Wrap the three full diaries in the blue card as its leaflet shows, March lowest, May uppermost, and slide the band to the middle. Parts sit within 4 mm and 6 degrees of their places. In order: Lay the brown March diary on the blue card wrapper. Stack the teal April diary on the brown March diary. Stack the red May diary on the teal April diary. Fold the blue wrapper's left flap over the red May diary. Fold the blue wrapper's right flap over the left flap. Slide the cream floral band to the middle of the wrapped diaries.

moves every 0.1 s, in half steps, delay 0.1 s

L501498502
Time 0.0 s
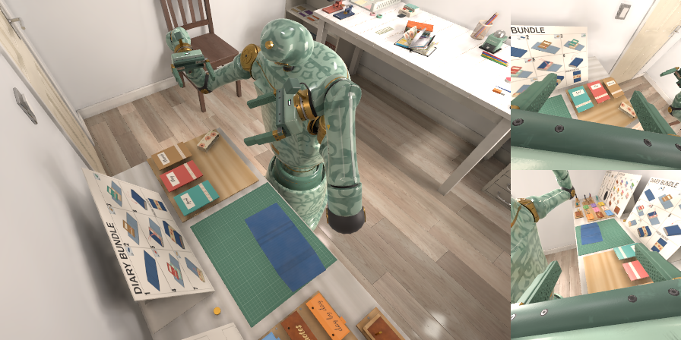C552 R453649463542526413412490454110e443700537 L498617377410543508504489599110e560653333

R501494502e502488516 L501494502e513492500
R504480502e508464539 L504480502e537476502
R505464504498500501500e512440551 L508462504498500501500e552458505
R505450504e512428551 L508450504e550446509
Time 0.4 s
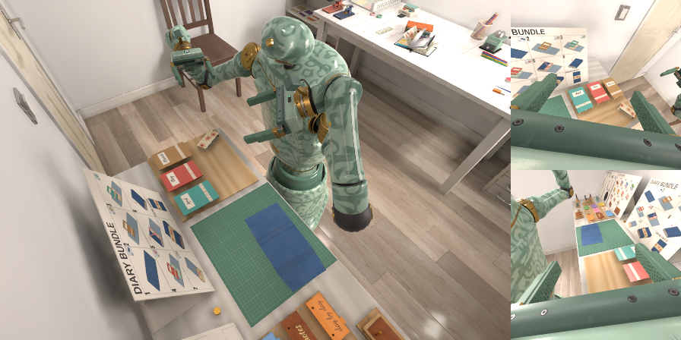C552 R453644463543525413412490454110e444693544 L499613377410543508504489599110e567647334

R502448503e509424541 L504448502e540446509
R500452500e510430533 L500452500501500502500e530450509
R500460500e512440526 L500460500e526458508
R501460502e512444521 L502462499e522458508
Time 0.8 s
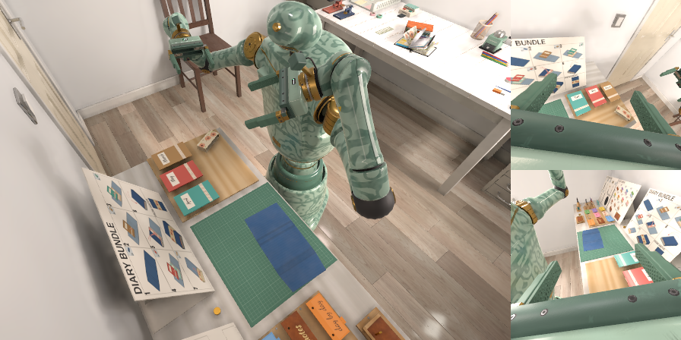C552 R454634463543525413412490454110e447677551 L499602377410542508504489599110e574636336

R500460500e510444520 L502460499e519458508
R499462498e510442520 L500462500e519458508
R497464500e512442521 L499464498e521458507
R498472501e516446523 L499472498502500499500e523464507
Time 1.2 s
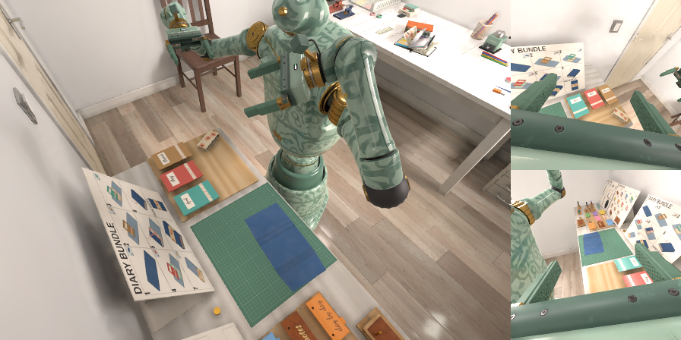C552 R453625463543525413412490454110e449665556 L499594377410542508504489599110e578627338

R499486498e514460522 L496488498e519476505
R499498498
hold
hold
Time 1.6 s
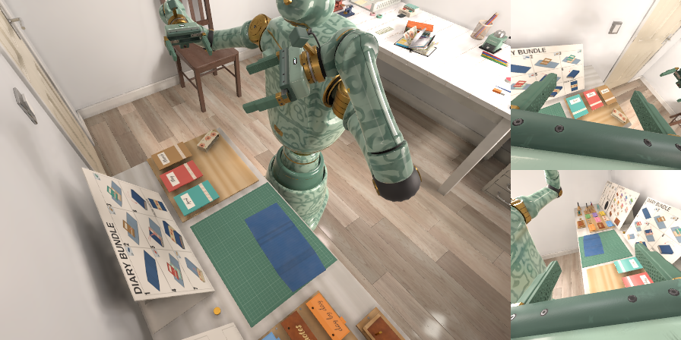C552 R453624463543525413412490454110e451660559 L498593377410543509504488599110e581624338

hold
hold
B499502500
B496506501
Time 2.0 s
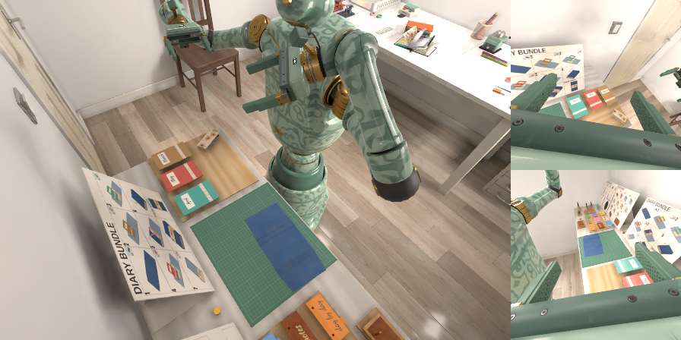C552 R453624463543525413412490454110e451660558 L498593377410543509504489599110e581624338

B492512502
B488518503
B485523504
B482527504
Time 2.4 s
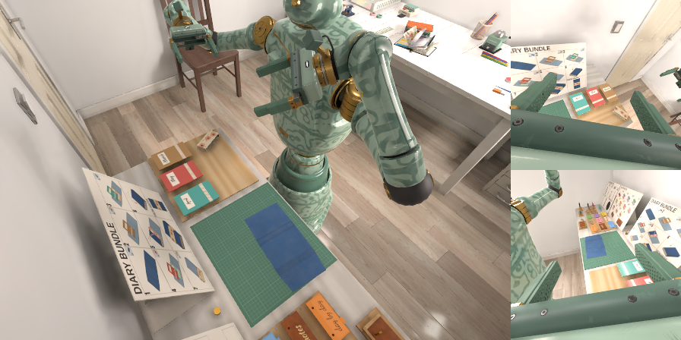C552 R462624458543525413412490453110e459660554 L508593372410543508503489599110e591624334

B479531505
B476535506
B475538506
B473541506
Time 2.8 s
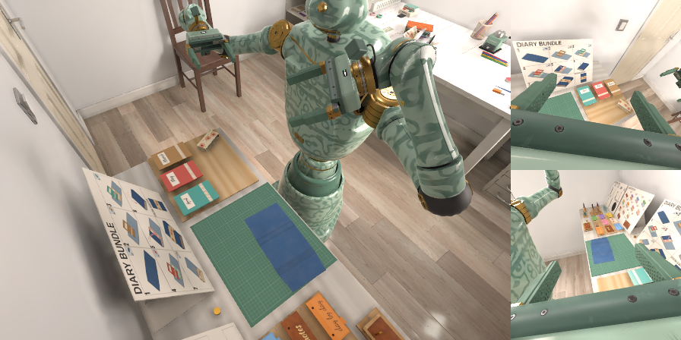C552 R479624449545525414413490452110e474660544 L526593364410543506502489599110e610624328

B472541507
B472541507
B473541507
B474540506
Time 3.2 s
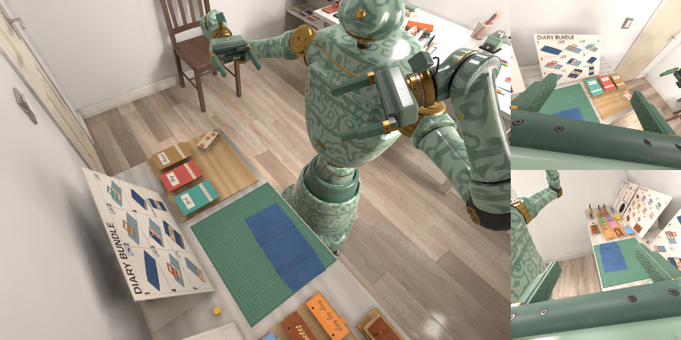C552 R500624438547525415414490450110e493660534 L549592354410543504499489599110e633624320

B475538506
B477534506
L499498503 B479531505
B482527504
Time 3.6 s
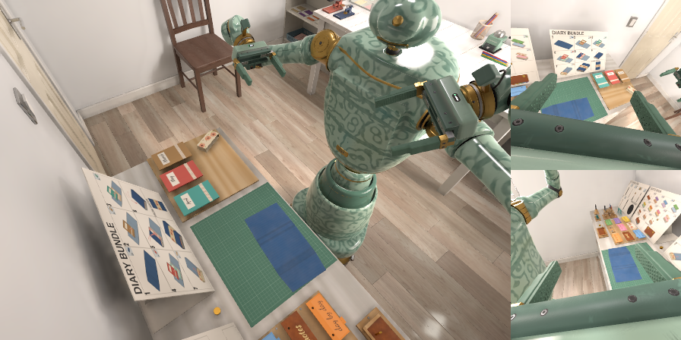C552 R518624429548525416415490448110e509660525 L568592346410542503498488599110e653624313

B486522503
B489516503
B493511502
B497506501
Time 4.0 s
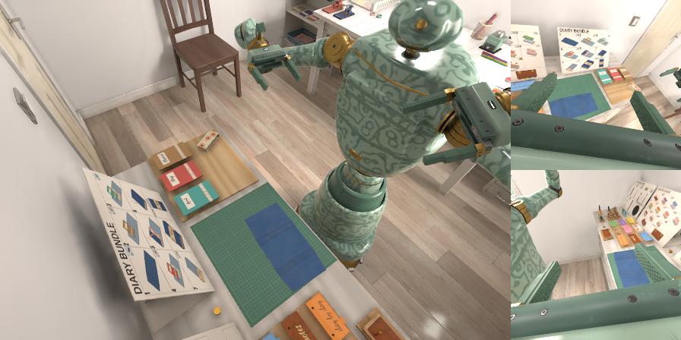C552 R526624425549525416415490448110e517660520 L578592343409542502497488599110e663624310

hold
hold
hold
hold
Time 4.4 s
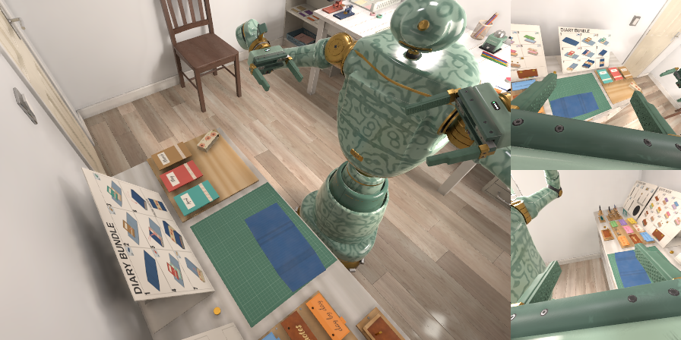C552 R526624425549525416415490448110e517660520 L578592342410543502497489599110e663624310

hold
hold
hold
E488494
E461480
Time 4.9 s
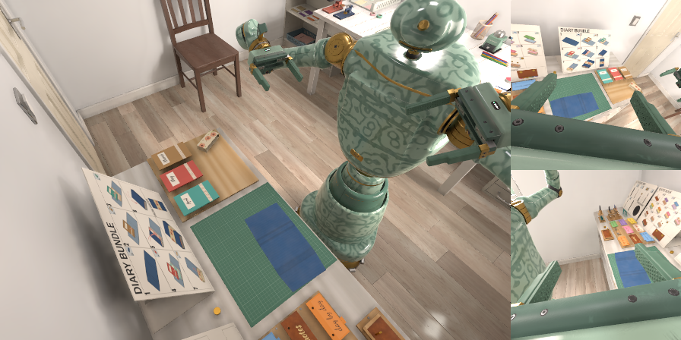C552 R526624425549525416415490448110e517660520 L578592342410543502497489599110e663624310

E430464
E408454
E407453
E427463
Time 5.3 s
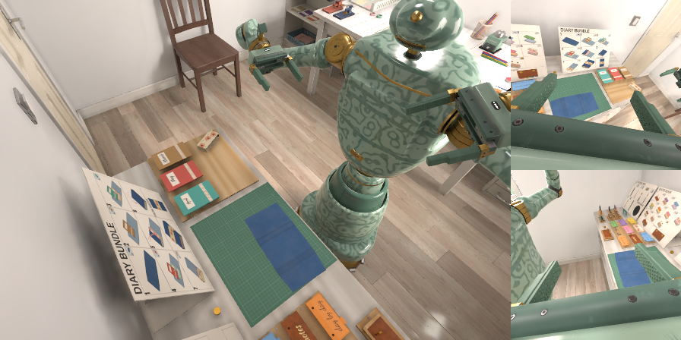C552 R526624425549525416415490448110e517660520 L578592342410543502497488599110e663624310

hold
hold
hold
hold
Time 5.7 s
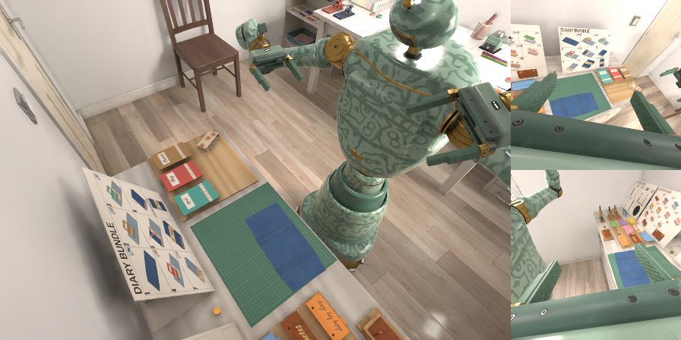C552 R526624425549525416415490448110e517660520 L578592342410543502497488599110e663624310

hold
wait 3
L498500504500502500500
L494500511499508502500
L490498519496514503500e495506497
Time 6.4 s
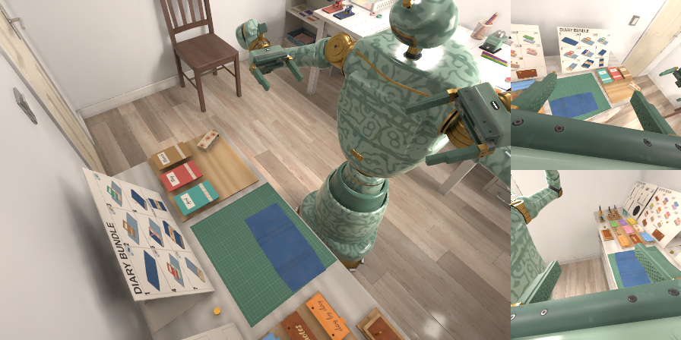C552 R526624425549525416415490448110e517660520 L577593343409542504500489599110e663624310

L485498528495518504500e494500499
L483498536496524507500e494504499
L481496544497530510500e488510498
L477494551498534512500e483510498
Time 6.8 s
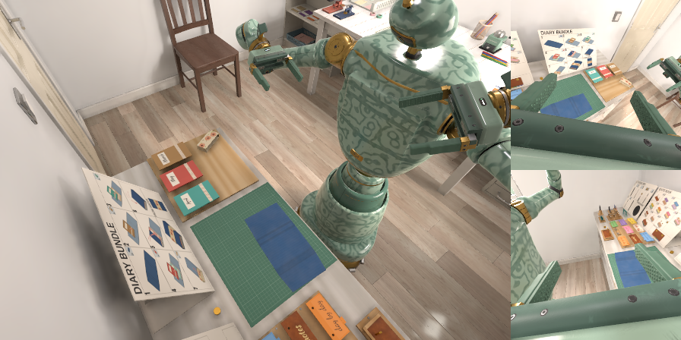C552 R526624425549525416415490448110e517660520 L573592351410538519518492598110e660625309

L478490559501538516500e479514498
L480486564503542520500e479516498
L483480566508542524500e478516500
L488470566512542529500e476522499
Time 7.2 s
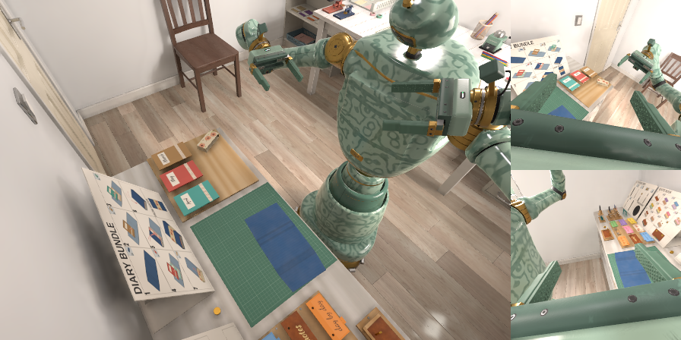C552 R526624425549525416415490448110e517660520 L569589365415524547547495588110e656628309

L492462563517540532500e473522499
L492454554525538534500e470524500
L492446541532532537500e472528501
L491438525539524538500e471528503
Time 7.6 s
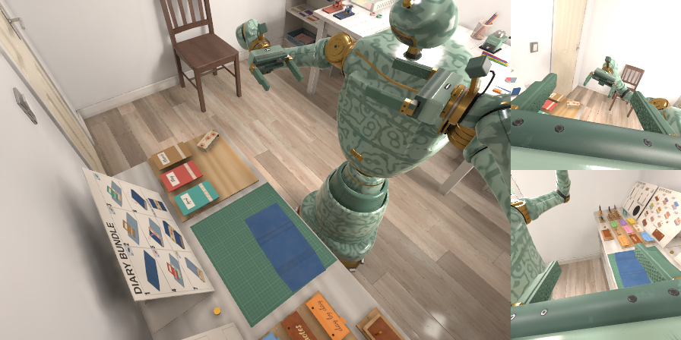C552 R526624425549525416415490448110e517660520 L567579377429494570571497571110e649633309

L487436507547516536500e469532504
L481438485552508534500e468536506
L468448458556498527500e469540507
L455460436560486520500e468540510
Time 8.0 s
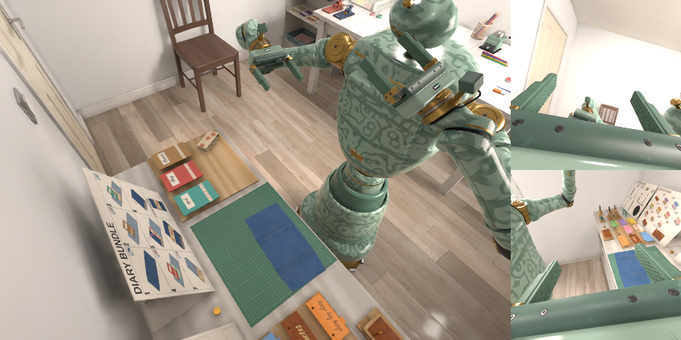C552 R526624425549525416415490448110e517660520 L562566374440452564577490563110e643640310

L441480419560476511500e469540511
L430508406558468501500e470540514
L418540398556462489500e472542515
L412572397552456475500e471542516
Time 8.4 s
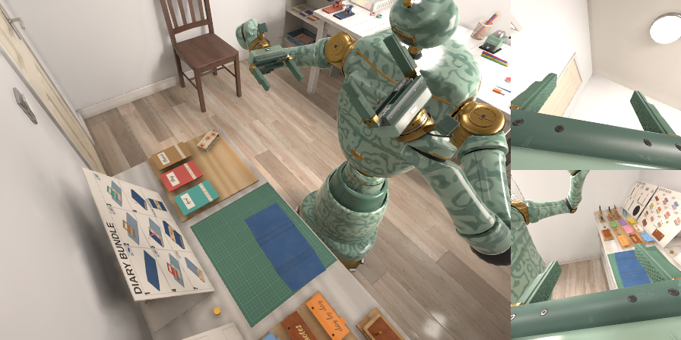C552 R526624425549525416415490448110e517660520 L547568354431432523561461569110e636648313

L410602405545454462500e473540517
L414630419534456452500e476540519
L424654433528458442500e478540520
L438672451520462436500e480538521
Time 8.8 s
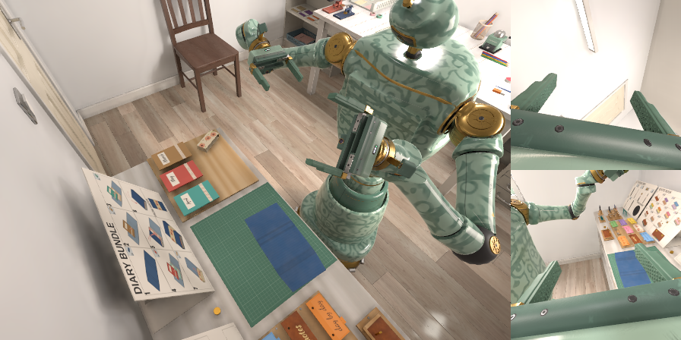C552 R526624425549525416415490448110e517660520 L528595336411459481518429567110e631657317

L455680470512470430500e482538522
L473684488505478426500e482536522
L489676503499486425500e483534523
L503668515493492427500e483532523
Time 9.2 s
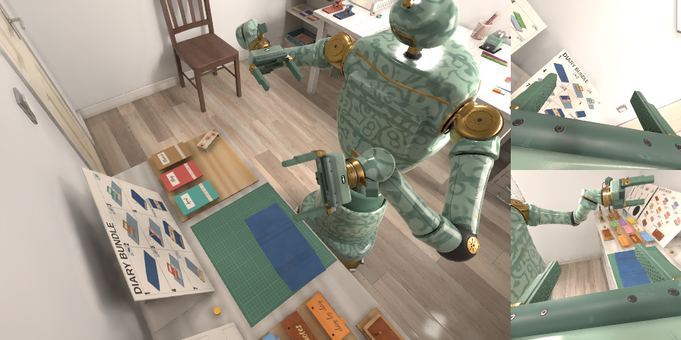C552 R526624425549525416415490448110e517660520 L521635332407511464467430564110e627666322

L516652525490500429500e486530522
L527638530488506433500e488528523
L533620531488510437500e491524522
L538604531487514443500e492524520
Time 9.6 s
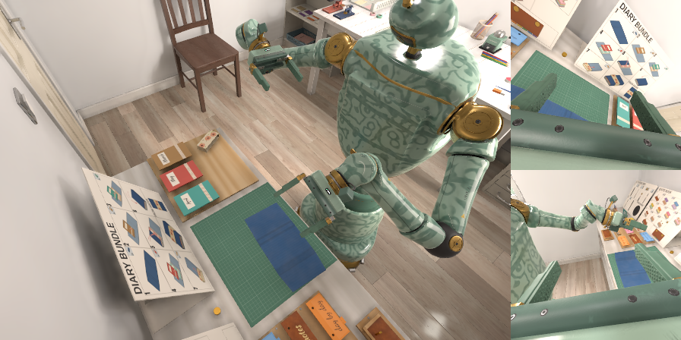C552 R526624425549525416415490448110e517660520 L527666339422551464441461571110e625672327

L536588530486518450500e492522519
L535574528488520455500e493520517
L531558523490518463500e494516515
L527546521492516469500e495512513
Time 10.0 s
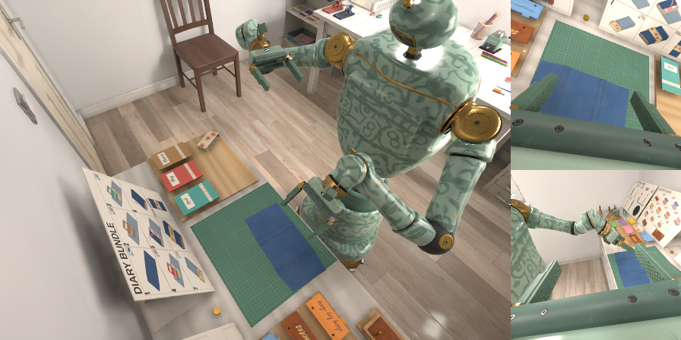C552 R526624425549525416415490448110e517660520 L534683345438572468444489582110e624677330

L523534517494512477500e496508512
L517522511496510482500e498508508
L511514508497506489500
hold
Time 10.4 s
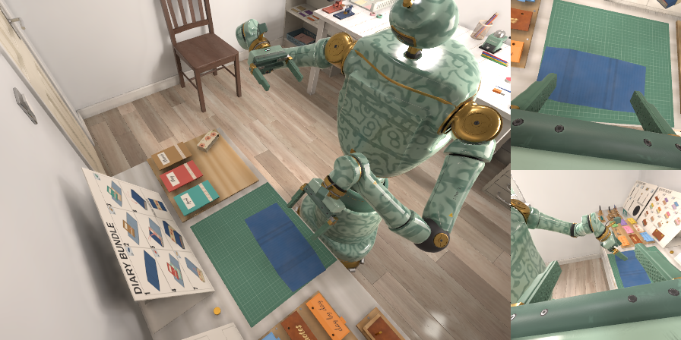C552 R526624425549525416415490448110e517660520 L538688348446578469450500587110e624678332

L502500501501500498500
hold
L500500500
hold
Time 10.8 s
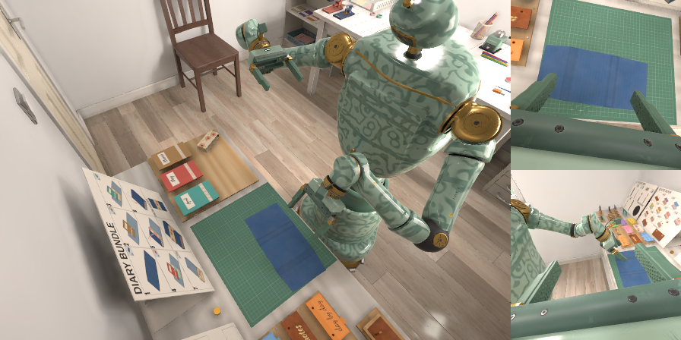C552 R526624425549525416415490448110e517660520 L538689348447579469450500587110e624678332

R500498500
R499492497496498500500
R499482493488498498500e499500497
R495472488480498494500e499498502
R489462487474498493500e497498496
